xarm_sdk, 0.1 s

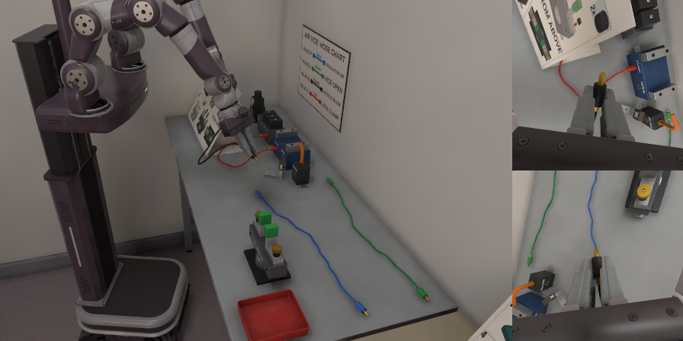R 550 -218 254, 44 -15 -88, -67 -71 -21, 13. L 445 128 255, 23 33 -91, 97 -10 21, 14. Base. Camera 632 -1367 897, -5 85 -53, 100 6 2
right.set_servo_cartesian([550.3, -217.7, 254.2, -166.4, -24.7, -49.0])
right.set_gripper_position(121)
left.set_servo_cartesian([445.4, 127.7, 254.8, 167.2, -20.3, 88.8])
left.set_gripper_position(129)
base.move(0.0, 0.0, 0.0)

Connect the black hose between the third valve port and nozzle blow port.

right.set_servo_cartesian([582.5, -179.2, 254.7, -161.1, -26.0, -40.2])
right.set_gripper_position(0)
left.set_servo_cartesian([498.2, 150.5, 255.8, 167.7, -21.3, 95.7])
left.set_gripper_position(0)
